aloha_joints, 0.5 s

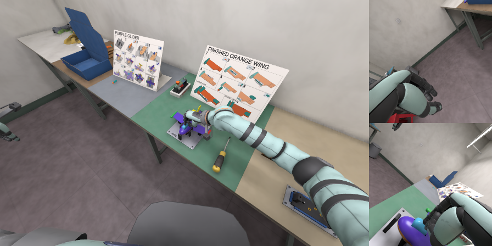R joints 50 29 -51 92 67 -45 13, 501 53 884, 11 35 -93, 50 79 35, 0, tips 18 37 68, 14 42 105, 5 36 63. L joints -9 59 38 106 74 -127 106, 299 658 979, 0 0 -100, -18 -98 0, 12, tips 13 -27 105, 18 -52 106, 3 -52 106. Torso joints 260. Base. Head 7 46. Camera 121 10 1381, 61 8 -79, 12 -99 -1
[-0.150, 1.033, 0.665, 1.851, 1.285, -2.213, 1.849, 0.15, 0.013, -0.027, 0.105, 0.018, -0.052, 0.106, 0.003, -0.052, 0.106, 0.879, 0.502, -0.897, 1.613, 1.174, -0.778, 0.230, 0.00, 0.018, 0.037, 0.068, 0.014, 0.042, 0.105, 0.005, 0.036, 0.063, 0.260, 0.000, 0.000, 0.000, 0.118, 0.804]

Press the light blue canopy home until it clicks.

[-0.144, 1.038, 0.662, 1.846, 1.288, -2.215, 1.850, 0.16, 0.013, -0.027, 0.104, 0.018, -0.053, 0.105, 0.003, -0.052, 0.106, 0.875, 0.487, -0.913, 1.577, 1.174, -0.769, 0.209, 0.00, 0.019, 0.038, 0.068, 0.015, 0.039, 0.104, 0.005, 0.037, 0.063, 0.259, 0.000, 0.000, 0.000, 0.118, 0.804]
